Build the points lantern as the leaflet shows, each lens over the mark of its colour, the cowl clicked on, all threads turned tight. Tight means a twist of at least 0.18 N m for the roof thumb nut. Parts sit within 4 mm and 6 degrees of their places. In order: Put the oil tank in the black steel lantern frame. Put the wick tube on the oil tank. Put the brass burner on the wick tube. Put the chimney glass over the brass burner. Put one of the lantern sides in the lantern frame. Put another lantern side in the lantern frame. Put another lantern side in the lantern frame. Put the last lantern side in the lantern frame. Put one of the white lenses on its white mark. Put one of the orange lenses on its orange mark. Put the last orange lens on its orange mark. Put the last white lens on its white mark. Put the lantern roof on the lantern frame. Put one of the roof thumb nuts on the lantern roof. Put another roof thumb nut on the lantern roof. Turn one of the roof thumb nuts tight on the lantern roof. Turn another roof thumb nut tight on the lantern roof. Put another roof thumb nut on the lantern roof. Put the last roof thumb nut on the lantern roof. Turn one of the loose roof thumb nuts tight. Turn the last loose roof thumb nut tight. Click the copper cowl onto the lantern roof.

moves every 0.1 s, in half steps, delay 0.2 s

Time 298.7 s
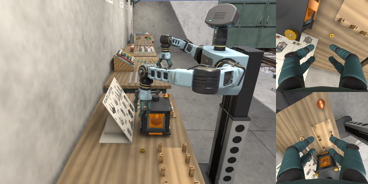C523 R548596586499600500592501461038t519473631i519527631m481527631r481473631e600561639 L502621456488599495546501411038t519527631i519473631m481473631r481527631e562557404

L500640453503462497500
L502634479
L503620492e477542522
L503592500499500501500
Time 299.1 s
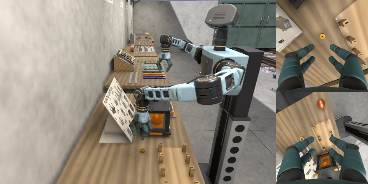C523 R548596586499600500592501461038t519473631i519527631m481527631r481473631e600562639 L502644441495600493580500440038t519527631i519473631m481473631r481527631e564565402

L503562500
L501532501
hold
hold
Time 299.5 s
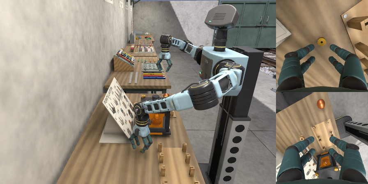C523 R548597586499600500592501461038t519473631i519527631m481527631r481473631e600562639 L502661440496600493581499442038t519527631i519473631m481473631r481527631e561571405

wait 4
L501498501
hold
hold
hold
L503512500i500501500m500501500r500499500
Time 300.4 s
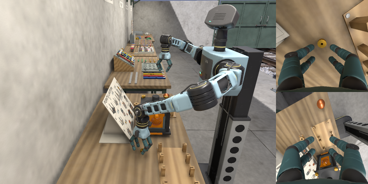C523 R548596586499600500592501461038t519473631i519527631m481527631r481473631e600562639 L502662440495600493581500442038t519527631i519473631m481473631r481527631e560572405

L504524502501502501500t500496500i500507499m500507499r500493499
L504530502t500497500i500502500m500502500r500498500
L503524500t500495499i500508498m500507498r500493498
L501514499t499500500i500499500m500499500r500501500
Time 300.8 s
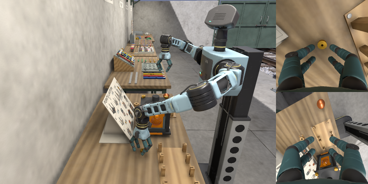C523 R548597586499600500592501461038t519473631i519527631m481527631r481473631e600562639 L502665440495600493581500441034t519526631i519476631m481476631r481524631e560573406

hold
L503502500t500501501m500497501
hold
hold
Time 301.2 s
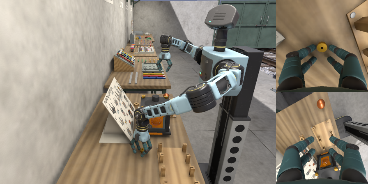C523 R548597586499600500592501461038t519473631i519527631m481527631r481473631e600562639 L502667440495600493581500441032t518525631i519476631m481476630r481523631e560574406

Lt500495500i500504500m500504500r500496500
hold
Lt500494499i500504500m500505500r500496500
Lt500495500i500504500m500504500r500496500
Lt500495500i500504500m500504500r500496500
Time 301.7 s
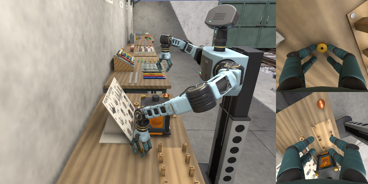C523 R548597586499600500592501461038t519473631i519527631m481527631r481473631e600562639 L502667440495600493581500441025t519520631i519479631m481479631r481521631e560574406

Lt500501500i500499500m500504500r500496500
Lt500497499i500505499m500503499r500497499
Lt500492497i500513496m500510497r500491497
Lt500487495i500520492m500516493r500485493
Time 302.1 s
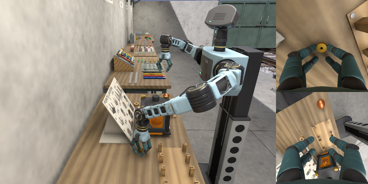C523 R548596586499600500592501461038t519473631i519527631m481527631r481473631e600562639 L502667440495600493581500441023t519519631i519479631m481483631r481517631e560574406

Lt500487495i500520492r500485494
L503492500t500486495i500520492m500511495r500489495
L503478500i500520492m500507497r500493497
L504452502500498500500
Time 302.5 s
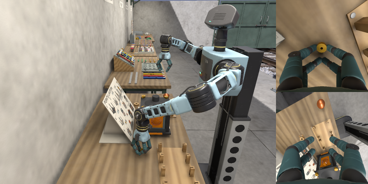C523 R548597586499600500592501461038t519473631i519527631m481527631r481473631e600562639 L502667440495600493581500441019t519517631i519481631m481494627r481506626e560574406

L507422504501492499500
L519390517501476499500
L539366532500452500500e520450475
L561352552500426500500e522444479
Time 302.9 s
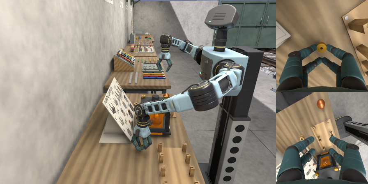C523 R548597586499600500592501461038t519473631i519527631m481527631r481473631e600562639 L502659441495600493582500443019t519516631i519481631m481494627r481506627e561572405

Re500496500 L583346570500400500500e517442486
L597352581501382499500e510448496
L604360586500372497500e506452500
L606380587500368497500e497456508
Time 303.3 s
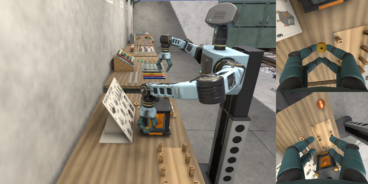C523 R548597586500600500592501461038t519473631i519527631m481527631r481473631e600561639 L512635449497600492598502482019t519516631i519481631m481494627r481506627e565563400

L607410588500366497500e488462517
L609444587500368497500e484472518
L607470586500370497500e478478524
L599488577500382497500e477482525
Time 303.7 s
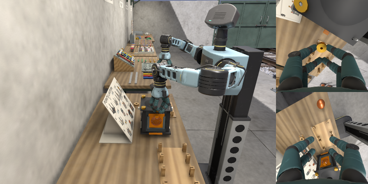C523 R548597586500600500592501461038t519473631i519527631m481527631r481473631e600562639 L529616464503600493585501553019t519516631i519481631m481494627r481506627e566555401

L582496565500398497500e478484524
L560502548501426499500
L539508529501454499500
L521510513501478499500
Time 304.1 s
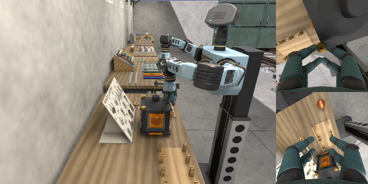C523 R548597586499600500592501461038t519473631i519527631m481527631r481473631e600561639 L545614476506600496535501594019t519516631i519481631m481494627r481506627e563552405

hold
L504502502
hold
L503500500501500499500
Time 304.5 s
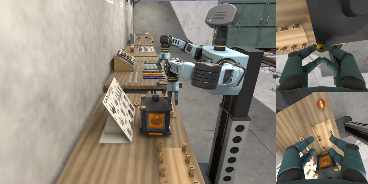C523 R548597586499600500592501461038t519473631i519527631m481527631r481473631e600562639 L548615479507600498521501598019t519516631i519481631m481494627r481506627e561551406

hold
hold
hold
L500502500499500501500
L499506499497500500500
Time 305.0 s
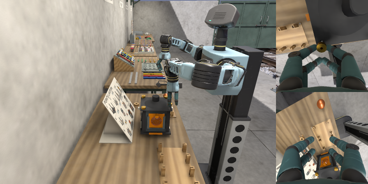C523 R548597586499600500592501461038t519473631i519527631m481527631r481473631e600562639 L548616479508600498521500598019t519516631i519481631m481494627r481506627e561552406

L499510499
L500512500
L501514499
L501514499
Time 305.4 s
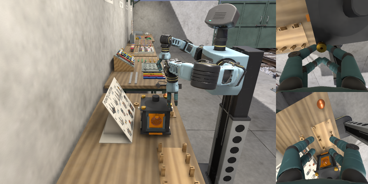C523 R548597586499600500592501461038t519473631i519527631m481527631r481473631e600562639 L548617479508600497521501598019t519516631i519481631m481494627r481506627e561552407

L501514499
L503514500
L503514500
L501512499
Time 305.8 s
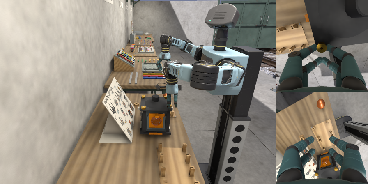C523 R548597586499600500592501461038t519473631i519527631m481527631r481473631e600562639 L548619479508600497521501598019t519516631i519481631m481494627r481506627e560553407

L501508499
L501500499
hold
L501498499
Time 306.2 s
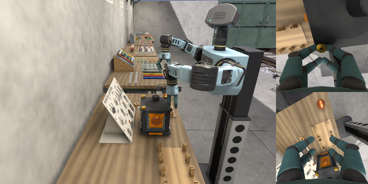C523 R548596586499600500592501461038t519473631i519527631m481527631r481473631e600562639 L548621479508600497521501598019t519516631i519481631m481494627r481506627e560554407

hold
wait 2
R501498499500498500500
R497498491500488500500
R492498483500470500500
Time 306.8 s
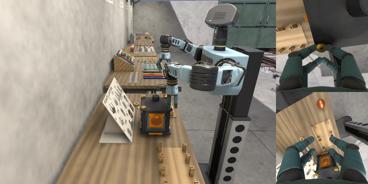C523 R548597586499600500592501461038t519473631i519527631m481527631r481473631e600562639 L548621479508600497521501598019t519516631i519481631m481494627r481506627e560554407

R481500466499440501500
R471500453499410501500
R462500440497386500500
R456498431497370500500
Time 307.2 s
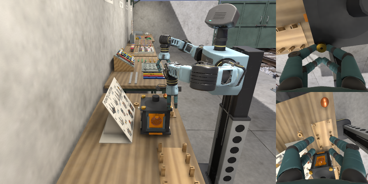C523 R546596583499600500598500481038t519473631i519527631m481527631r481473631e597561638 L548621479508600497521501598019t519516631i519481631m481494627r481506627e560554407

R453498425497364500500e412492463
R453500425497360500500e413490456
R453500425497360500500
R453500425497358500500
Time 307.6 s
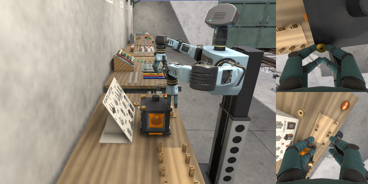C523 R538596572501600499586500551038t519473631i519527631m481527631r481473631e584560633 L548621479508600497521501598019t519516631i519481631m481494627r481506627e560554407

R453498425499358499500
R453498425499360499500
R455498424499360499500
R455500424499360499500e435486427
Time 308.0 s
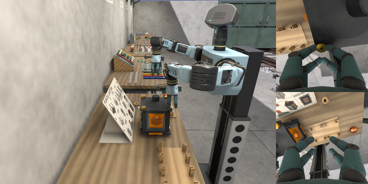C523 R530596560504600499522500598038t519473631i519527631m481527631r481473631e569559625 L548621479508600497521501598019t519516631i519481631m481494627r481506627e560554407

R453500425499360499500e444476427
R453500425501360499500e448476423
R453498425501358499500e454472420
R453500425501358501500e459474420
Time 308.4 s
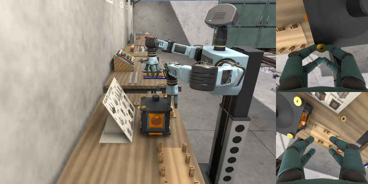C523 R522597548505600502445501584038t519473631i519527631m481527631r481473631e558558613 L548621479508600497521501598019t519516631i519481631m481494627r481506627e560554407

R453498425501358501500e463480419
R453504425501360501500e468492420
R453522428501360501500e470506423 L501500499
R455546430501364501500
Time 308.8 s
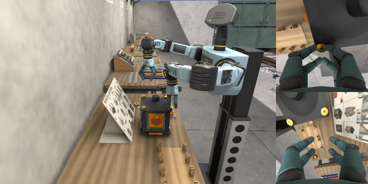C523 R514597535502600507402501518038t519473631i519527631m481527631r481473631e550554599 L548621479508600497521501598019t519516631i519481631m481494627r481506627e560554407

R460576438500380503500
R468594450500400503500
R479588467500434503500
R489566483500462503500
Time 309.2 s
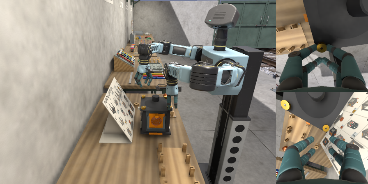C523 R506605524497600507416502446038t519473631i519527631m481527631r481473631e546556587 L548621479508600497521501598019t519516631i519482631m481494627r481506627e560554407

R496538493500484503500
hold
hold
hold
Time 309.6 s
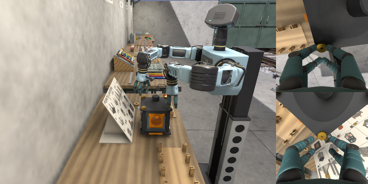C523 R504615520495600506431501428038t519473631i519527631m481527631r481473631e545562584 L548621479508600497521501598019t519516631i519482631m481494627r481506627e560554407

hold
R501512501t500503499i500495498m500496499r500504499
R503524503499500501500t500510498i500485496m500486497r500514497
R503528503t500505499i500492498m500493499r500507499
R501524501t500510498i500485496m500485496r500515496
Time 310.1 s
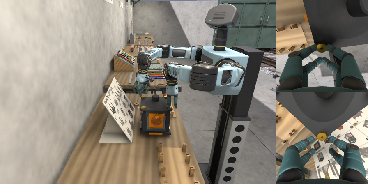C523 R504617521494600506431501428034t519475631i519525631m481525631r481475631e545562584 L548621479508600497521501598019t519516631i519482631m481494627r481506627e560554407

R503514500t500496501i500507502m500506502r500494502
Ri500509503r500492502
R503508503t500494501i500510503
Rt500497501
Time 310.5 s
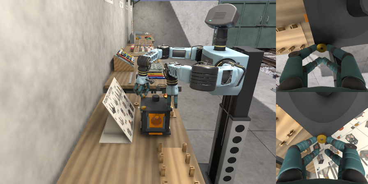C523 R504620521494600505431500428025t519479630i519520630m481517630r481483629e545564585 L548621479508600497521501598019t519517631i519482631m481494627r481506627e560554407

Rt500499500i500501500m500502500
Ri500499500
R503500500500502500500t500505500i500489500m500494500r500505500 Lt500486495i500523490m500509496r500491496
R503500500500504500500t500510500m500495500r500505500 L501500499500504500500t500485494
R503500500500506500500t500505500i500494499m500495500r500505500 L501500499500506500500m500509495r500490495
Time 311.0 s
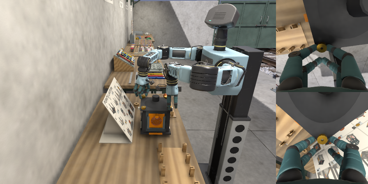C523 R504621521494600506431500428034t519475631i519526631m481524631r481476631e545564585 L548621479508600497521501598019t519517631i519482631m481494627r481506627e560554407

R503498500500508500500t500505500i500499499m500495500r500505500 L501500499500508500500
R503498500500510500500t500499500r500505500 L503500497500508500500
R503498500500510500500t500506498i500488496m500492497r500507497 L503500497500510500500
R506498503500528500500t500512496i500479493m500485494r500514494 L500500494500530500500
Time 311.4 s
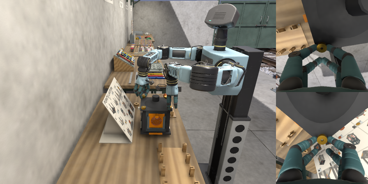C523 R504621521494600506428500430023t518481631i519521632m481518631r481482631e545564585 L548621479508600497525501597019t519517631i519482631m481494627r481506627e560554407

R511500506500564500500t500516494i500474490m500480491r500519491 L499500490500564500500
R515498507500602500500t500516494i500476490m500485493r500515493 L495500486500602500500
R521498508500628500500t500516493i500475489 L492500483500628500500e501500499
R523498503500642500500 L488500484500644500500e501498499
